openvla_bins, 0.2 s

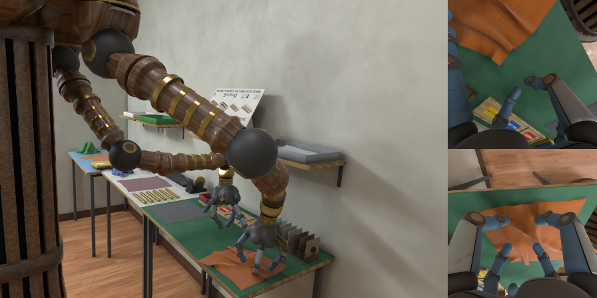R 123 415 1109, -16 93 34, -96 -23 18, 80, tips 0 -50 179, 49 0 179, 0 50 179, -50 0 179. L 2 325 1304, -3 99 17, -78 8 -62, 15, tips 0 18 179, 146 0 157, 0 -17 178, -146 0 158. Base. Camera 627, 5 -98 -17

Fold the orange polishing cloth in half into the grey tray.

128 132 130 128 128 128 103 128 128 128 128 128 128 128 128 128 128 128 128 128 128 128 128 128 128 21 128 128 128 128 128 128 128 128 128 128 128 128 128 128 128
